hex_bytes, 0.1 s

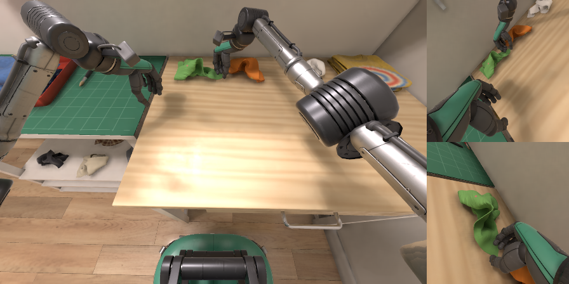R 34 330 564, 0 100 1, -57 -1 82, 20, tips 15 28 125, 21 64 125, 4 63 125, -12 64 121, -27 65 109. L -185 280 353, 1 100 0, -35 0 -94, 42, tips 15 -18 124, 21 -75 125, 4 -75 125, -12 -76 121, -28 -78 110. Base. Head 0 38. Camera 345, 0 83 56, 100 0 0

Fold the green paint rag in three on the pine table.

800800800800800800E448018218028007F38018007EF8018007EE8007FC7E780080080080080080080090A800800800800800800800800800800800800800800800800800800800800
